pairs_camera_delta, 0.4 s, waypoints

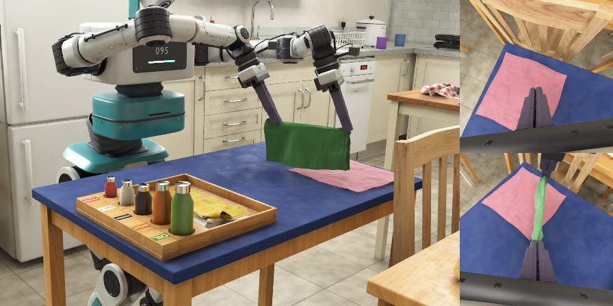R 133 -97 1618, 44 89 8, -30 24 -92, 2. L 327 -72 1561, 34 93 13, -30 24 -92, 2. Base. Camera 480, 3 -96 -26

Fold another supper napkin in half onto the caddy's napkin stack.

R: position x=+0 y=+1 z=-2 rotation rx=+0.0 ry=+0.1 rz=+0.1 grip=-2 | L: position x=-1 y=+1 z=-2 rotation rx=-0.1 ry=+0.5 rz=+0.2 grip=-2 | base forward=+0 left=+0 turn_left=-7.4
